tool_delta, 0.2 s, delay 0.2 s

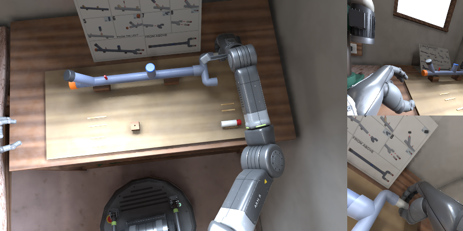R 174 941 430, -1 100 -1, -10 0 99, 16, tips 15 30 124, 23 61 125, 6 62 125, -11 42 56, -22 42 51. L -524 909 134, 74 57 36, 19 33 -92, 57, tips 15 -11 124, 24 -83 126, 7 -83 125, -10 -40 66, -21 -39 59. Base. Camera 1019, 1 98 21, 100 -1 0

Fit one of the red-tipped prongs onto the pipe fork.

R510500501500500500485t502520493i498489496m499489495r500500500l501499501 L500500500500500500501t500500500i500500500m500500500r500500500l500500500 B500500500
